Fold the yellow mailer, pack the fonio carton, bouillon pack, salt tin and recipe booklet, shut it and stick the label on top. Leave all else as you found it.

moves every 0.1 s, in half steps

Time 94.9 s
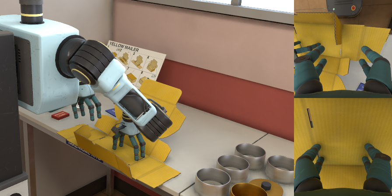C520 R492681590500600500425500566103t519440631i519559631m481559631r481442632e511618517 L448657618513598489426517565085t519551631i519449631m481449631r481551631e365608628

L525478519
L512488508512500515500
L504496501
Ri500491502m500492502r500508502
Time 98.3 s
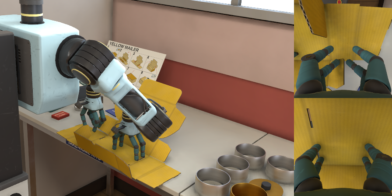C520 R492681590500600500425500566103t519440631i519559631m481559631r481441631e511618517 L452673627500600500427500568043t519530631i519470631m481486627r481514627e377612627

Lm500510497r500491498
Lm500509497r500492498
Lm500510496r500491497
Lr500491497
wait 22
L505500487
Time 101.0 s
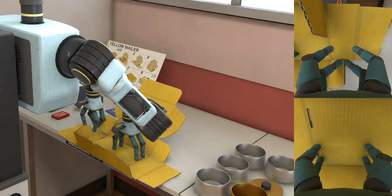C520 R492681590500600500425500566103t519440631i519559631m481559631r481441631e511618517 L452673627500600500427500569043t519530631i519470631m481490627r481510627e377612627

L507500473
L509500463
L508500458
L508502458
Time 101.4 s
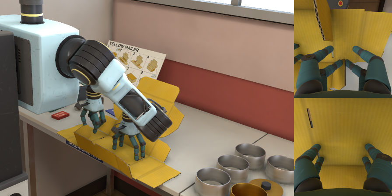C520 R492681590500600500425500566103t519440631i519559631m481559631r481441631e511618517 L453673622500600500427500568043t519530631i519470631m481493626r481510627e377613626

L506506460
L502512463
L500518470
L499516478
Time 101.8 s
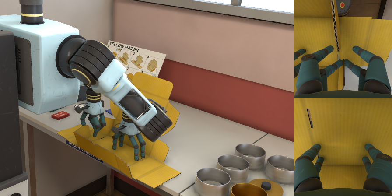C520 R492681590500600500425500566103t519440631i519559631m481559631r481441631e511618517 L454674617500600500427500568043t519530631i519470631m481493626r481509627e378615624

hold
hold
hold
hold
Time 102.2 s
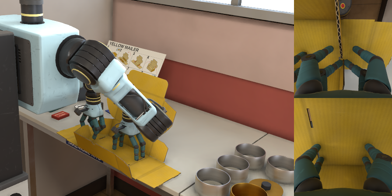C520 R492681590500600500425500566103t519440631i519559631m481559631r481441631e511618517 L454676615500600500427500568043t519530631i519470631m481493626r481509627e378615624

Lt500488501i500506501
Lt500485499i500513497
Lt500484498i500513497
Lt500484497i500513497
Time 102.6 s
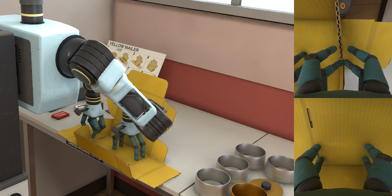C520 R492681590500600500425500566103t519440631i519559631m481559631r481441631e511618517 L454676615500600500427500568020t519516630i519480629m481493626r481509627e378615624

Lt500485497i500512497
Lt500486496i500511497
Li500511496
Lt500489495i500512495
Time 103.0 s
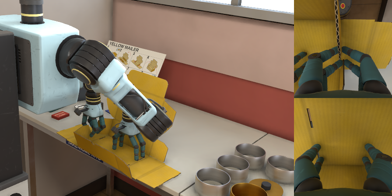C520 R492681590500600500425500566103t519440631i519559631m481559631r481441631e511618517 L454676615500600500427500568000t519502628i519488628m481493626r481509627e378615624

hold
Lt500492496
Lt500489494
Lt500486492
Lt500483489
Lt500481487
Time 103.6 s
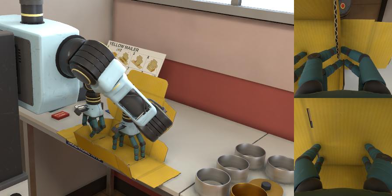C520 R492681590500600500425500566103t519440631i519559631m481559631r481441631e511618517 L454676615500600500427500568000t519500627i519486628m481493626r481509627e378615624

Lt500481486i500514494m500506497r500494497
hold
hold
hold
Lt500500499m500506500r500494500
